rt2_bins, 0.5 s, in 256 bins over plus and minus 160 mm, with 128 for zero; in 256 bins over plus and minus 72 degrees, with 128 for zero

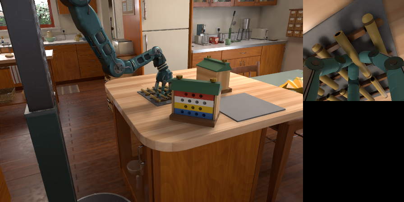R 502 102 946, -1 19 -98, -55 82 16, 10, tips 0 -11 150, 16 9 152, -9 5 150. Base. Camera -23 -971 1377, 36 86 -37, 92 -40 -3

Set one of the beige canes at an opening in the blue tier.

0 123 120 153 129 127 125 255 128 128 128 128 128 128 128 128 128 128 128 128
